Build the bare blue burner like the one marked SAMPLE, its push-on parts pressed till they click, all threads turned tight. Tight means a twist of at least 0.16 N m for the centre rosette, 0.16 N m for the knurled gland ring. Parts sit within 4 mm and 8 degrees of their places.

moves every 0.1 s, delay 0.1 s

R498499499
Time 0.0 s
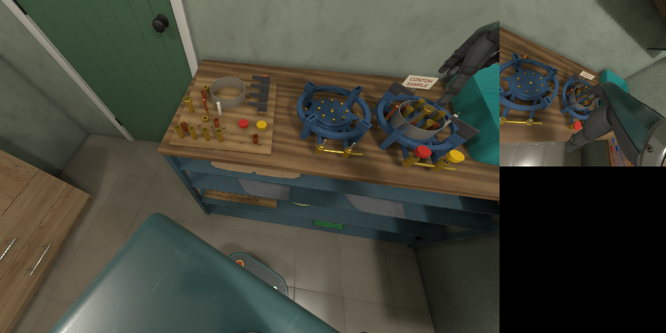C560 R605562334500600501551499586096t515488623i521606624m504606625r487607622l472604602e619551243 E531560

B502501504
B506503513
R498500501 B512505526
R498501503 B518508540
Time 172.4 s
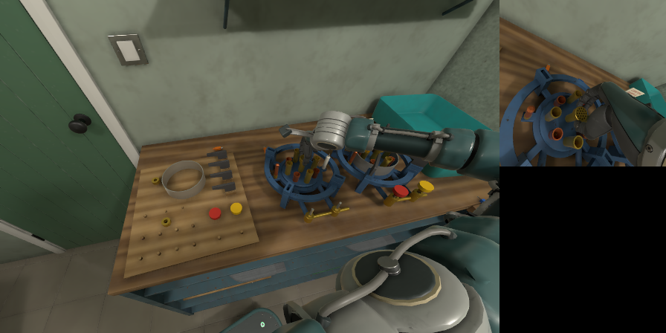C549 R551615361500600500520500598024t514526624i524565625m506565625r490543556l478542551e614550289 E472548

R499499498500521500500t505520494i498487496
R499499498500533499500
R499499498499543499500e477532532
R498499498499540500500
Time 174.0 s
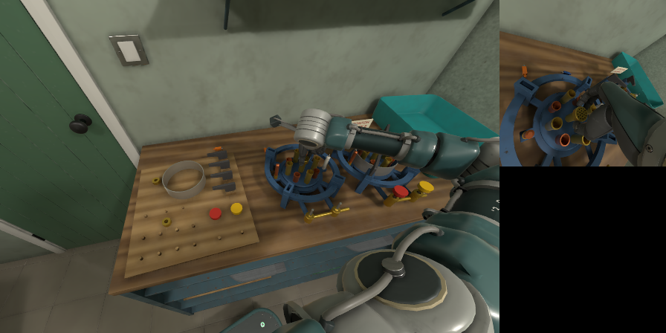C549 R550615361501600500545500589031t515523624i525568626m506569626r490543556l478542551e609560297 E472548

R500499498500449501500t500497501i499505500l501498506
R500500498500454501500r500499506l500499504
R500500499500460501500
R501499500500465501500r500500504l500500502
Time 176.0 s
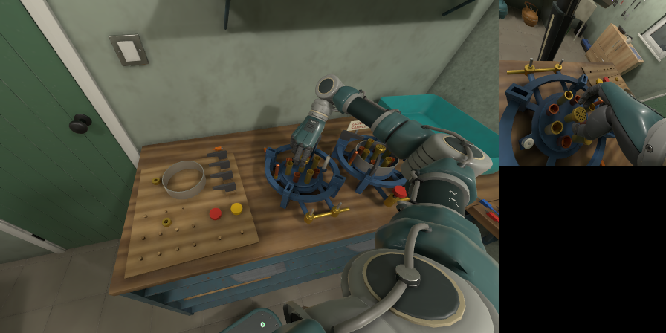C549 R550615360500600499438500422041t515519625i524575626m506575626r490541566l478539560e597568310 E472548

R500499499
hold
R500500499500501499500t500506500i500494500m500494500
R500500498500502499500
R500500498501503500500t500506500i500494500m500494500
R500499498501504500500t500506500i500494500m500494500
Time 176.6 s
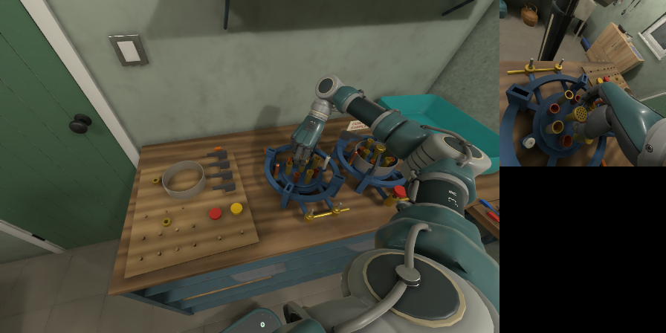C549 R551615361501600499437500423032t515523625i524570626m506571626r490541566l478539560e597569310 E472548

R499499498500507500500t500501500i500494500m500494500
R499499499500511500500t500500499i500493499m500499499
R499499499500519500500t501511497i499496499m500496498r500500499
R500499499500528500500t502521494i498493497m500493496r500500497l501500497
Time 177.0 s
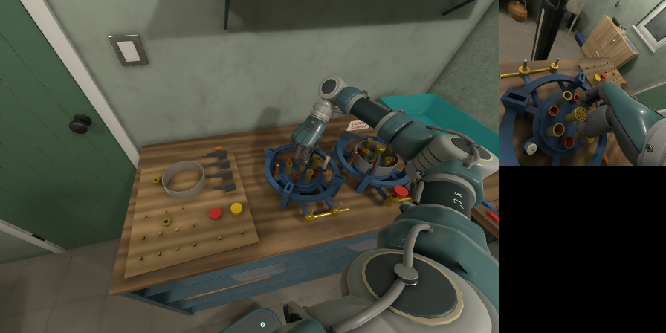C549 R550615361501600500429500430028t514523625i524565626m506566626r490541566l478539560e599568308 E472548

R500499499501537500500t503524494i498491497m500491497
R499499498501545500500t503518495i499492497m500492497r500500497
R499499498500543500500r500500497l501501497
R499499498500531501500t503520494i498490497m500491496
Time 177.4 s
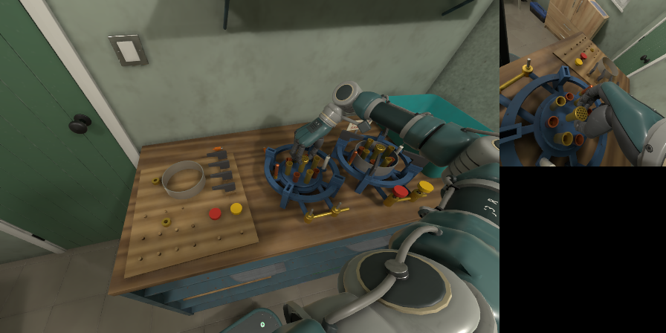C549 R550616361501600500403501476025t514527624i524566625m506566625r490541563l479539557e608560298 E472548

R499499499501522501500t504522493i498489497m499490496r500500497
R499499499501519500500t505524493i498488497m499489496r500500497l500500498
R499499499500518500500l500500498
R499499499500518500500r500501497l500500498
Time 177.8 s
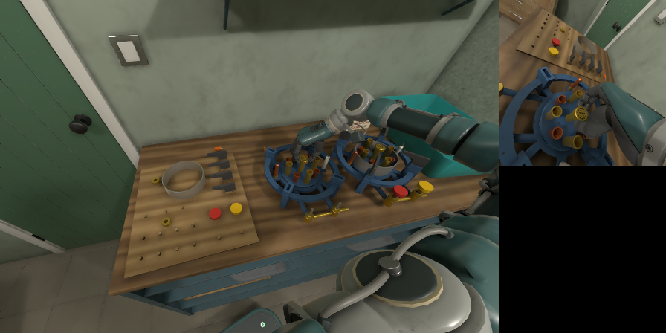C549 R550616361501600499401501516024t514527624i525566625m506566625r490541560l479540554e613552291 E472548

R499499499500522500500t504524492l500501498e506490487
R500499498501529500500
R500499498500533499500
R499499499500534499500i497488496r499501499l500501499
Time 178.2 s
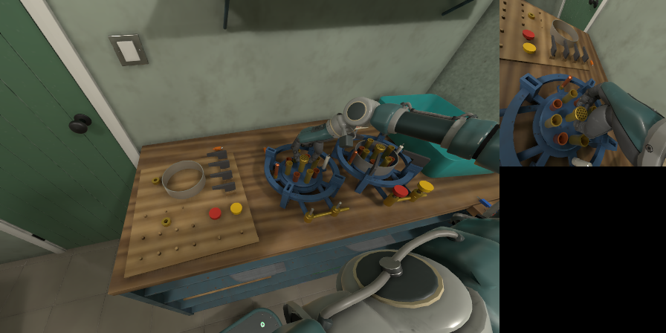C549 R550615361501600499413501549024t515527624i525565626m506566625r490541557l479541551e615547285 E472548

R499499499500533500500
R499499498500532500500
R499499498500533500500e501503499
R499499499500536500500
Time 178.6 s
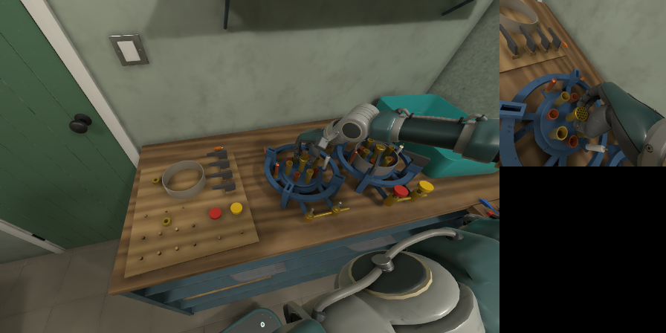C549 R551615361501600499446501584024t515527624i524566626m505566625r490542556l478542551e615541283 E472548

R500499499500539500500
R499499499500545500500
R499499499500552499500
R500499499500556499500
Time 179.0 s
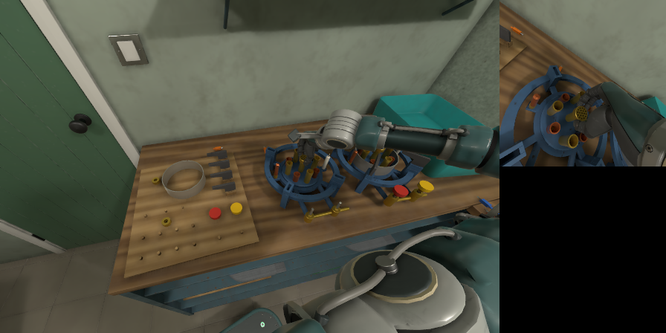C549 R551615361500600499502501600024t515527624i524566626m505566625r490542556l478542551e614548287 E472548

R500499499500555499500e475542539
R500499499500547499500
R499499498499537499500
R500499498499521499500
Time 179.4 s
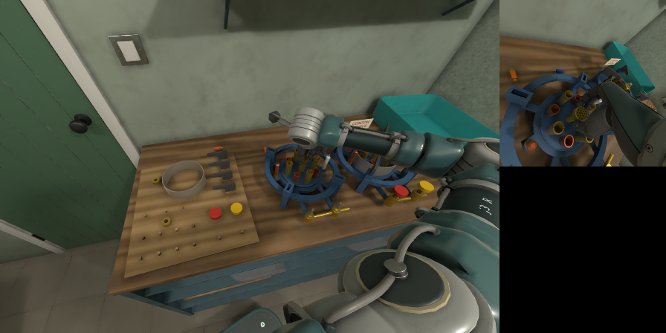C549 R551615361500600501571500570024t514527624i524566625m505566625r490542556l478542551e605564302 E472548

hold
R500499498500501500500
hold
hold
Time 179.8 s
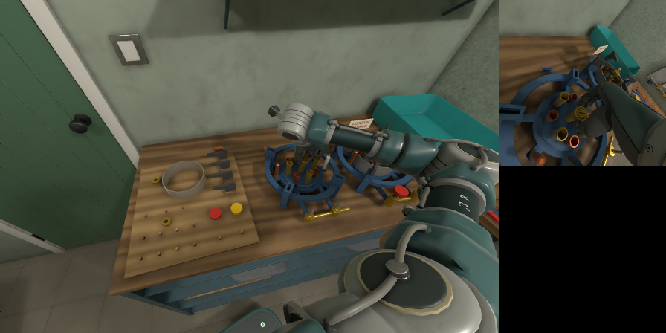C549 R551615361500600500583499556024t515527624i524566625m505566625r490542556l478542551e601568305 E472548

R499498499t502518495i498490497m500492497r500501500
R499498500500498500500t501506499i499497499m500497499
R499498500500491500500t500499500i500501500m500501500r500499500
R499498499500484500500t500499500r500499500
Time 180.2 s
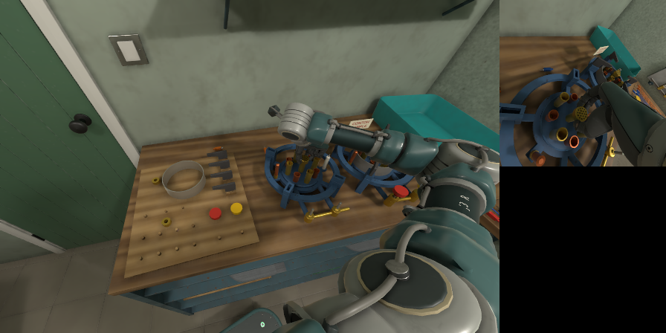C549 R551615361500600500581500558026t515526625i524566625m505566625r490543556l478542551e601568305 E472548

R499498499500473500500t500499500i500502500m500502500
R500499499500461500500t500499500i500503500m500502500
R500499498500452500500t500495500i500506500m500506500r500500501l500499501
R500499498500448500500t500494499i500506500r500498503l500499503
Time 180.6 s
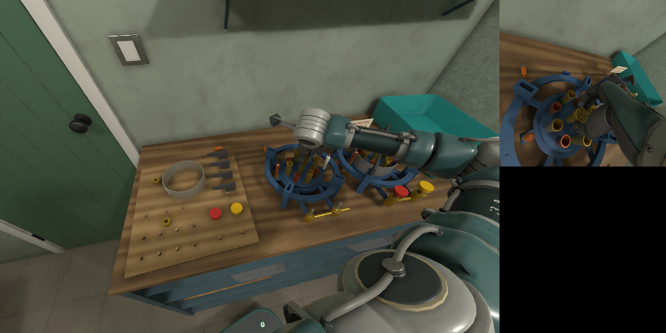C549 R551615362501600500546500589031t515523625i524569626m505569625r490542556l478542551e608560298 E472548

R500499498500449501500m501504500r500499506l500498506
R500500498500452501500t500499500m501502500r500499504l501499505
R500499499500458501500r500500503l500500502
R500499499500465501500r500500502l500500502
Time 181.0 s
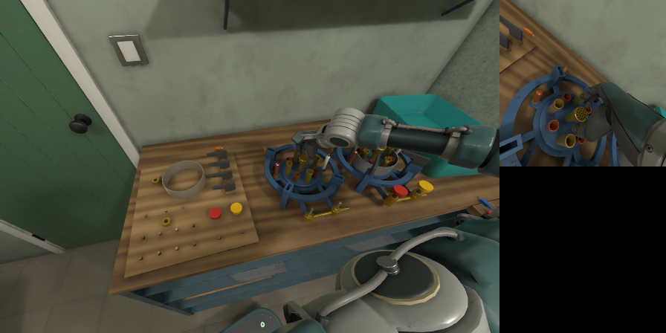C549 R551615361501600499474501597041t515518624i524574626m506574626r490540561l478540556e615546285 E472548

R499499499500468501500r500500502l500500502
R500500499501469501500r500500502
R500500500501468500500r500500502l501500502
R499500499500467500500r500500502
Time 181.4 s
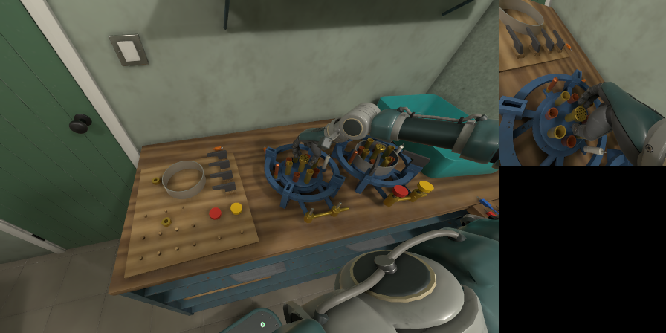C549 R551615361501600499432501573041t515519625i524574626m506574626r490540564l478540558e616543283 E472548

R498499498500463500500r500500502
R498499498500459501500
R498499499500454501500
R499499499500449500500
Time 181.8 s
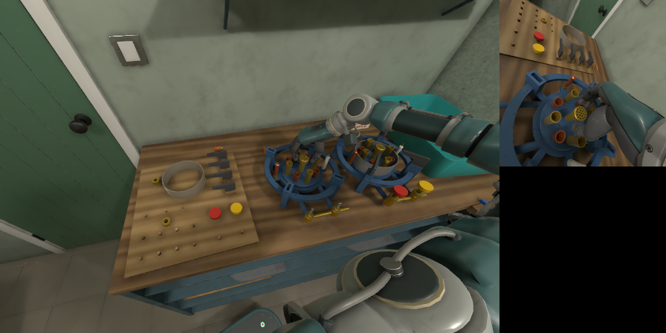C549 R550615361501600499403501524041t515519625i524574626m506574626r490540566l479540559e614550288 E472548

R499499499500446500500
R499500498500446500500
R499500498500453499500e471524532
R500499498500463499500
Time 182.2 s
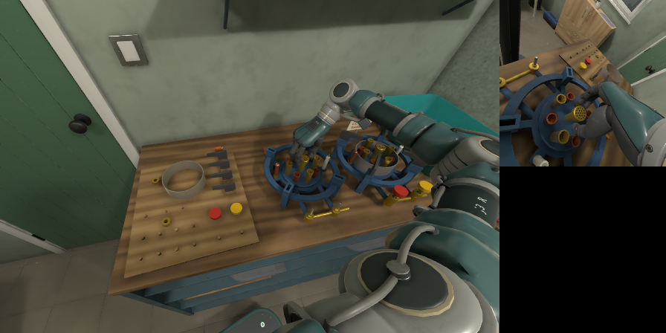C549 R550615361500600500414500448041t515519625i524574626m506574626r490540566l479540559e604564302 E472548

R501499498500477499500
R500500498500490499500
hold
R500499499
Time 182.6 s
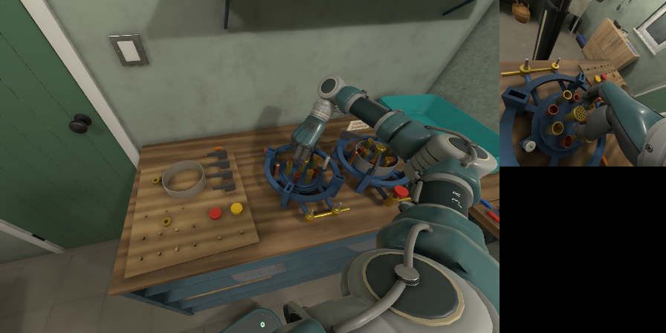C549 R550615361500600500433500426041t515519625i524574626m506574626r490540566l479540559e598568309 E472548

Rt500502500i500498500m500498500
R499500499500501500500t500506500i500495500m500495500
R499500498500502500500i500495500m500495500
R500500498501503499500t500505500i500494500m500495500
R500500499501504499500t500505500i500494500m500495500
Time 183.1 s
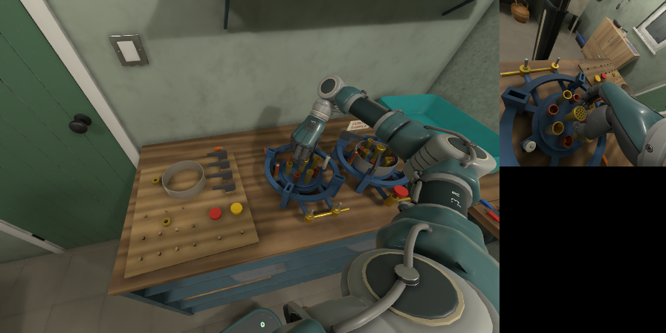C549 R550615361500600499432500427032t515524625i524570626m506570626r490540566l479540559e598568309 E472548

R500499498500508500500t500505500i500494500m500495500
R500499498500513500500t500500499i500500499m500494500
R500500499500521500500t501507499i499496499m500497499
R500500499500528500500t503516496i499492498m500494497r500500497l500500498
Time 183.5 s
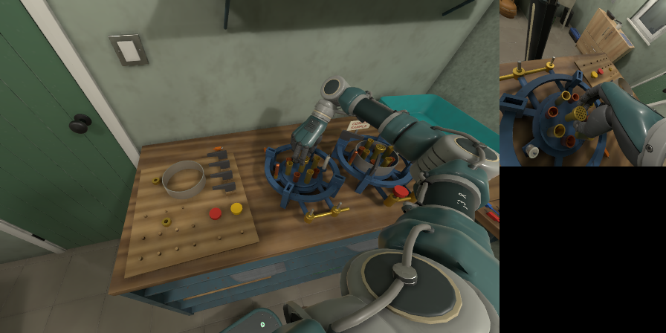C549 R550615361501600500423501436027t514525625i524567626m506566626r490540566l479540559e600567307 E472548

R500499498500537500500t504524493i498487497m500491495
R500499498501546500500t504524492i498487496r500500497l501500497
R500499498501551500500t504524492i498486496m499490496r500500497
R500499498501553500500r500500497l501501498
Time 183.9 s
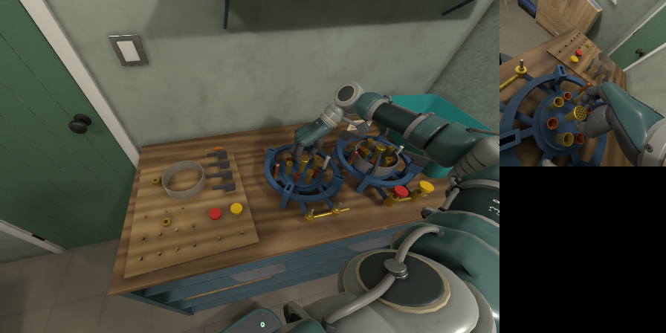C549 R550616361502600499401501485024t514527624i524567626m507565625r490540563l479540557e609559296 E472548

R499499498501549501500t505523493r500500497l500500498
R499499498501541501500r500500497l500500498e508480480
R499499498500536500500
R498499498500534500500t506524492r500501497l500501498
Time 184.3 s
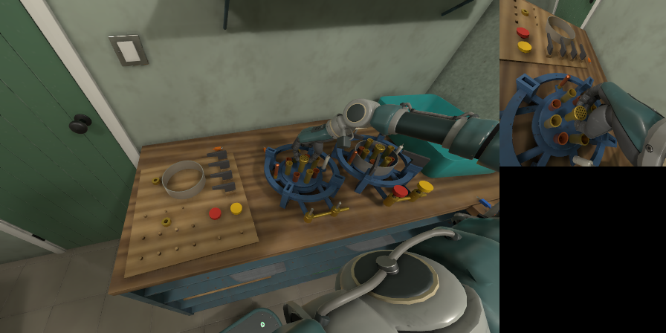C549 R551616362501600499415501553023t513527624i525566626m506565625r490540560l479540554e615546285 E472548

R498499498500532500500
R498499498500532500500
R497499498500534500500r500501499l500501498
R497499498501536499500
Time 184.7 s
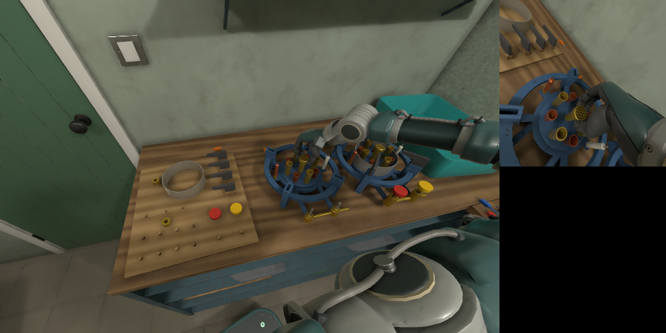C549 R551616361501600499451502587023t513527624i525566626m505564625r490541557l479541552e615542283 E472548

R497499499501541499500
R497499499501549500500r499501499
R497499500501555500500
R498499500500556500500
